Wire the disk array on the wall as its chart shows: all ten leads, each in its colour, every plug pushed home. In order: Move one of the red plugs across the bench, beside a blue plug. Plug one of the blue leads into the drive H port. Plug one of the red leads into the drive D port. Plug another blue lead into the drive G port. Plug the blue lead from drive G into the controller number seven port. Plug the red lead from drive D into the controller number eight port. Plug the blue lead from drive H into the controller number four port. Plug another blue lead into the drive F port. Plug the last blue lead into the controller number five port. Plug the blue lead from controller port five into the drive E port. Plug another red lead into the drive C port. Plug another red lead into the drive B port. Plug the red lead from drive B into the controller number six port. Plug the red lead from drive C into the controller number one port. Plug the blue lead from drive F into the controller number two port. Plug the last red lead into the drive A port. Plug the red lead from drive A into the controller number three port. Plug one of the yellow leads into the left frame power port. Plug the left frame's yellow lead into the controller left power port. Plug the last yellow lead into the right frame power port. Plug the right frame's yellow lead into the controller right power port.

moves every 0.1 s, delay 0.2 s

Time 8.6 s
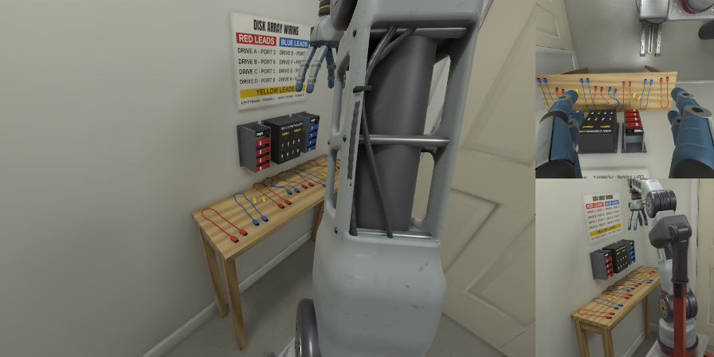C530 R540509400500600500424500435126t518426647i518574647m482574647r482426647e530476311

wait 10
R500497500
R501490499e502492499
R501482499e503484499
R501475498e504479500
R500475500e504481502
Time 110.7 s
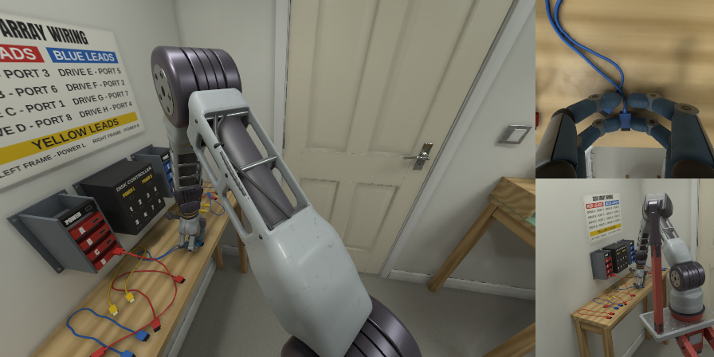C530 R431643378489599502511499599009t519487631i518512631m482514632r482487632e474505334

R499502500499497496500
R498501500499495493500m500497497r500502497
R497502500500494490500m500498498r500502498
R496504500500493488500t499499501m500498499r500501499
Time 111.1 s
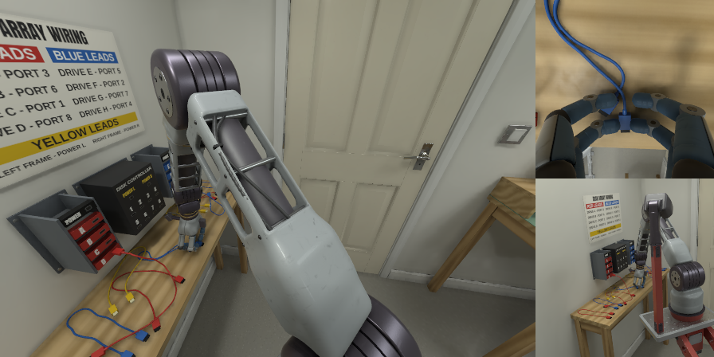C530 R431644378492600501508500600019t519483630i518518631m482514628r482486628e473506334

R497505500500494491500t499498502m500499500r500501500
R499506500500497495500m500500501r500500501
R500506500t500496504m500501501
Rt500496505m500502502r500499502
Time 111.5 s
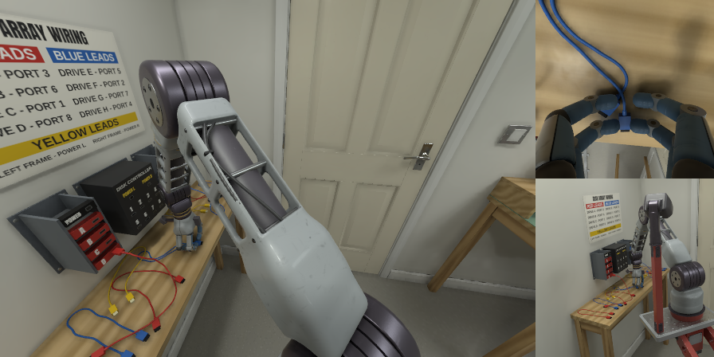C530 R430644378505600500500500600018t518484628i518518631m482514628r482485628e469509334

Rt500495506m500503502r500497502
Rm500503502r500497502
Rt500495507r500497502
Rt500494507r500497502
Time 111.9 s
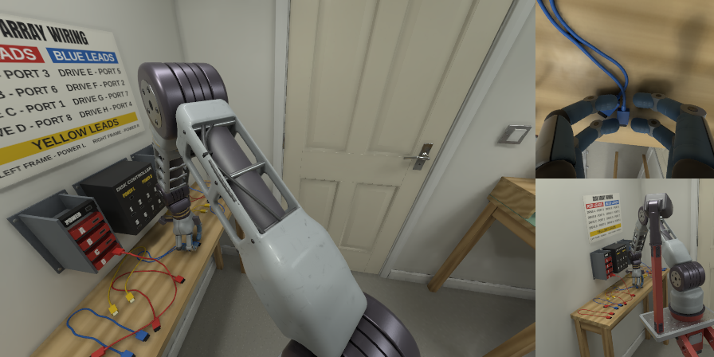C530 R430644378505600500499500600018t518484628i518518631m482516630r482484629e469509334

hold
Rt501494507
Rt501493507
Rr500498501
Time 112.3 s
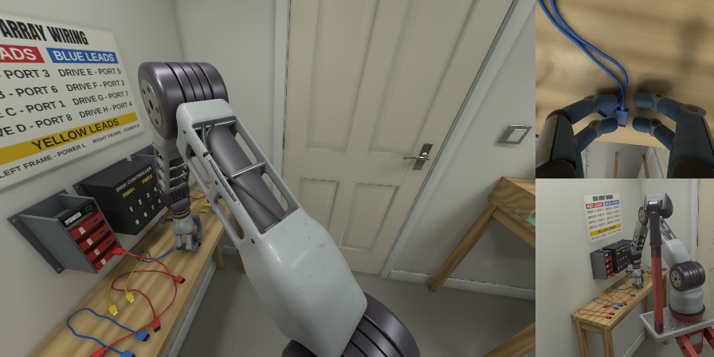C530 R430644378505600500499500600018t518484629i518518631m482518631r482482630e469509334

R501507499
R503504499t500492507r500499501
R507500499501500501500
R516496498501500505500t500492507
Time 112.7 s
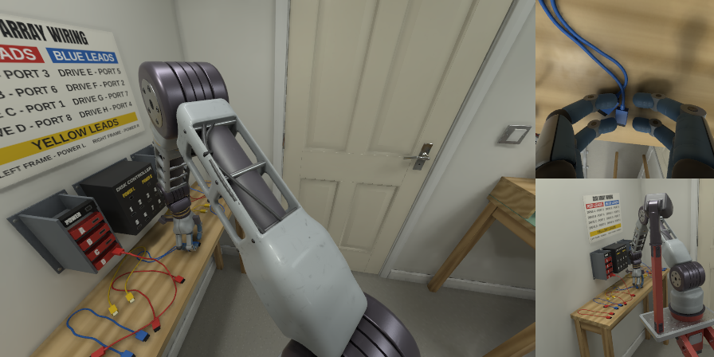C530 R431644378505600500499500600019t519483630i518518631m482518631r482481631e469509334

R525492498500500508500r500501499
R530490499500500510500t500496502
R529489500500500510500t500503497
R523491500500500508500t500506495r500501500
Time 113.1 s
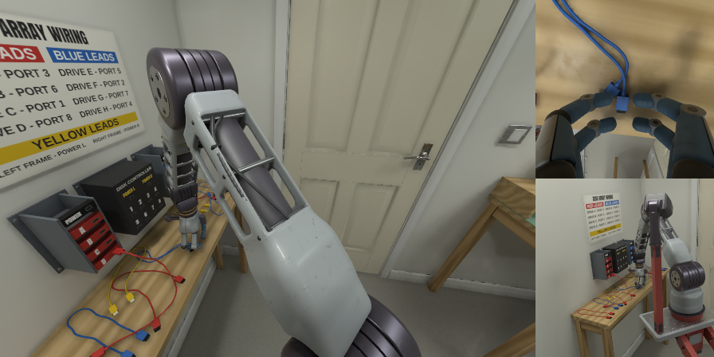C530 R438641377497600500499500600026t519476637i518518631m482518631r482481631e478502333

R515494501500500505500t500506495
R507498500501500503500
R503499500
R500500500500500500500
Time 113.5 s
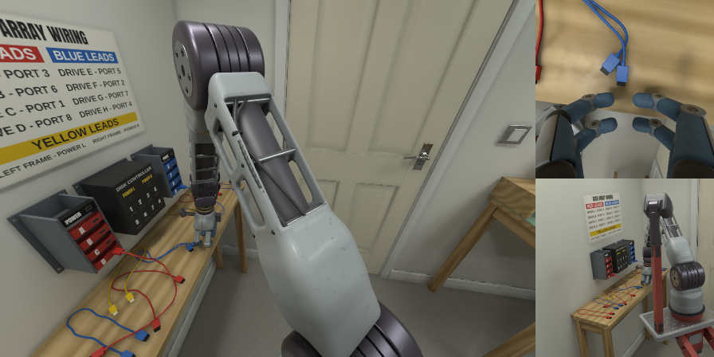C530 R446638377487599500499500600020t519481631i518518631m482518631r482482631e485498333

hold
hold
hold
R493501499500499503500
